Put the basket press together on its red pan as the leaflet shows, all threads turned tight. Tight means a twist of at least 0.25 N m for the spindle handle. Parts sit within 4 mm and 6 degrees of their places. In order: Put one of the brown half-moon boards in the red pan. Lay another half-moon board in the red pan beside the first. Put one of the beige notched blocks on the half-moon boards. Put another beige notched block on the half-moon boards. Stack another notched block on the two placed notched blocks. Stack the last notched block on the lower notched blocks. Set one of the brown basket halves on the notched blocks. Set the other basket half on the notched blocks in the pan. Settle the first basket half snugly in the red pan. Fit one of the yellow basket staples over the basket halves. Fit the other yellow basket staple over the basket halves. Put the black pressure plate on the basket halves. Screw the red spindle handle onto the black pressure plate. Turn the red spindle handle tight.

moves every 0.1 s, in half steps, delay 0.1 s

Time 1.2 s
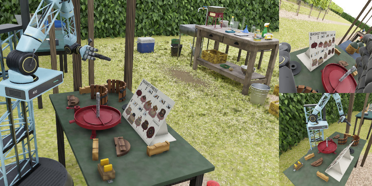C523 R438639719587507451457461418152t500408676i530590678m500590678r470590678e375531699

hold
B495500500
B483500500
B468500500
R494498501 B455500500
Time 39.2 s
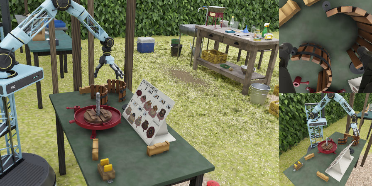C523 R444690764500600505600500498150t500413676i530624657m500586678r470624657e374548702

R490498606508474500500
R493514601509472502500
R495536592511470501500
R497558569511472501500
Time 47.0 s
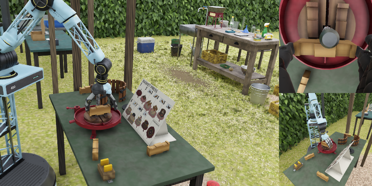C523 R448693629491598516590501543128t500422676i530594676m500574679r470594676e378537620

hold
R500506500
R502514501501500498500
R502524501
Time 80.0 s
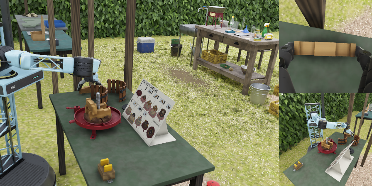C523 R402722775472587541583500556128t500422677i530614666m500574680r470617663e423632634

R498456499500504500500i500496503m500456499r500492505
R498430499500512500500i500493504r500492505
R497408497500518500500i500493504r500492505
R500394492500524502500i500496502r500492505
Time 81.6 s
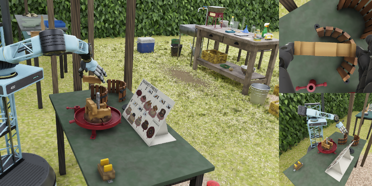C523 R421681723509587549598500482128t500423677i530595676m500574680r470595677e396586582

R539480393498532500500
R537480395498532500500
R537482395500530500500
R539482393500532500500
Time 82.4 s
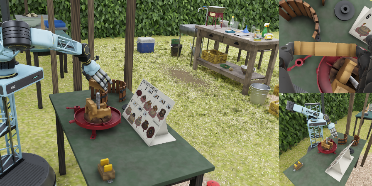C523 R437672677530587540579501439128t500423677i530595676m500574680r470595677e364574555

R539480395500532500500
R537482395500530500500
R536494400498532500500e452486483
R534514407498536500500
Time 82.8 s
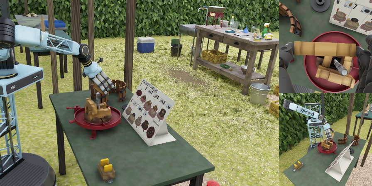C523 R446669654538587533563501423128t500423677i530595676m500574680r470595677e350571548

R524542434500534500500
R511564470500526500500
R503568495498516500500
R499556504e530522503
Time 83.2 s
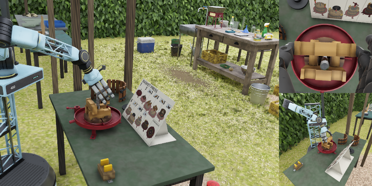C523 R450679642544587524545502411128t500423677i530595676m500574680r470595677e347569548

R498536500500502498500e517522496
R498516499e505510497
Re502500501
hold
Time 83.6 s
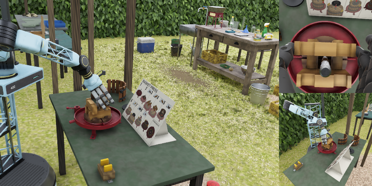C523 R450685642545587522543501410128t500423677i530595676m500574680r470595677e351573548

hold
R500508500498500499500
R502518501495500497500
R502524501
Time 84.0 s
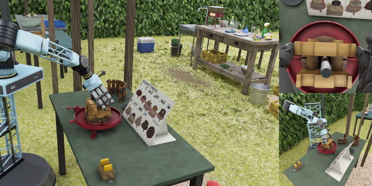C523 R450686642545587521543499410128t500423677i530595676m500574680r470595677e352573548

R500522502498500499500
R498514500
R498506500
R500502498
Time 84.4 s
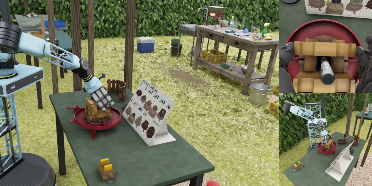C523 R450690643546587520543497410128t500423677i530595676m500574680r470595677e355575548

hold
R500500500
hold
Rt500521502m500464501
Rt500518503i500499501m500472502r500499500
Rt500506503i500497501m500484504r500498501
Rt500495502i500496501m500499502r500497501
Rt500486499i500496501m500515498r500497501
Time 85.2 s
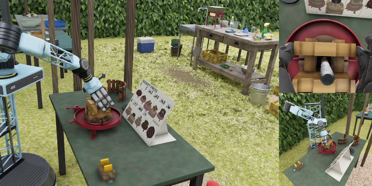C523 R450690642546587520543498410129t500422677i530594677m500574680r470594677e355576548

Rm500515498
Rm500513497
Rt500496499m500505499
hold
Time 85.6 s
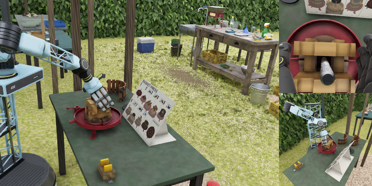C523 R450690643546587520543498410152t500409676i530591677m500589678r470591678e355576548

R500496500500498500500t500502500i500497501m500498500r500498500
R500476500502494500500t500506500i500493501m500494500r500494500
R500454502502488501500t500509500i500490500m500491500r500491500e473472501
R502432510505480503500t500510500i500489500m500491500r500490500e469472500
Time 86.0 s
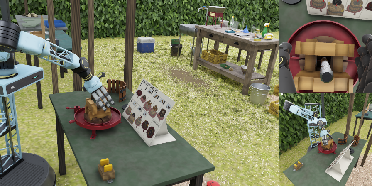C523 R450687642546586522546498411150t500412676i530586678m500585679r470586678e354574549

R508422525505474505500t500510500i500490500m500490500r500490500e478490493
R517438551505468505500t500509500i500490500m500490500r500490500
R525470582507466504500t500507500i500489500m500489500r500489500
R532498599508466506500t500506500i500489500m500489500r500489500
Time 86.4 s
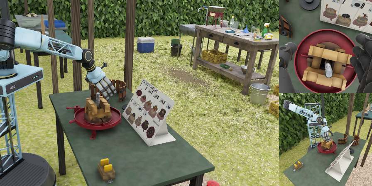C523 R452674651537587533563503422126t500423677i530572678m500573679r470573678e351572548

R531514604506468507500t500506500i500489500m500489500r500489500
R529520604505470505500t500507499i500489500m500489500r500489500
R529520606503470505500t500508499i500489500m500489500r500489500
R531520606503470505500t500509499i500488500m500489500r500488500
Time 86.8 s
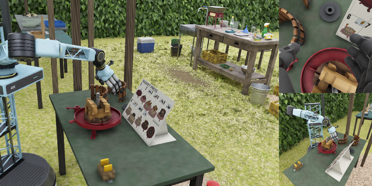C523 R459677673524587544579509440106t500431676i530559678m500559678r470560678e370586553

R531520606503472505500t500509500i500488500m500489500r500488500
R529522604503472505500t500510500i500488500m500489500r500488500
R529520606504470507500t500510500i500488500m500488500r500488500
R531520606504470507500t500511500i500489500m500488500r500489500
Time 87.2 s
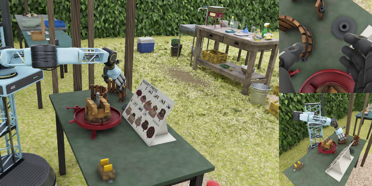C523 R465681696508586550590515459083t500440676i530545678m500546678r470545678e390600566

R531520606501472506500t500510500i500488500m500488500r500488500
R529520606501472506500t500510500i500488500m500488500r500488500
R530520608501470506500t500511500i500494500m500493500r500489500
R531522606501470506500t500512500i500495500m500494500r500495500
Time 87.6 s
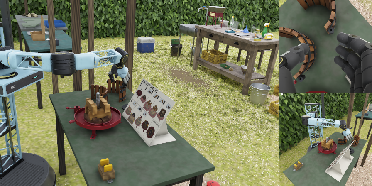C523 R471686719492585551596521480057t500452676i530531678m500532679r470531678e407613586

R529520606501472506500t500512500i500497500m500495500r500497500
R528518602500474506500t500512500i500497500
R527518598499474504500t500504500i500499500m500498500
R526518592499476504500t500507498i500495499m500496499r500495499
